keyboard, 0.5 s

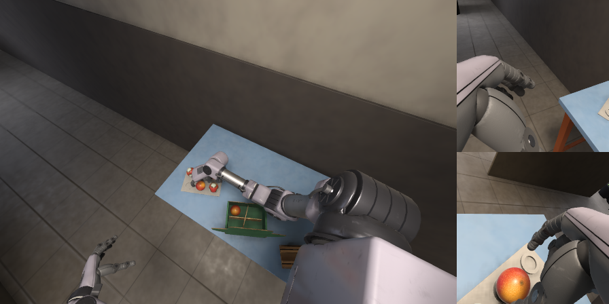R -150 863 333, -3 100 1, -98 -3 -19, 46, tips 15 5 125, 24 87 126, 5 43 74, -11 40 66, -27 37 59. L -378 682 5, 36 81 46, 79 -1 -61, 96, tips 15 12 123, 26 -105 124, 5 -106 125, -16 -106 122, -40 -102 103. Base. Head -60 58. Camera 980, 0 85 53, 100 0 0

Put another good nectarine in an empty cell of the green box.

R> a17 f3 w14 k1 e1 l1 x1
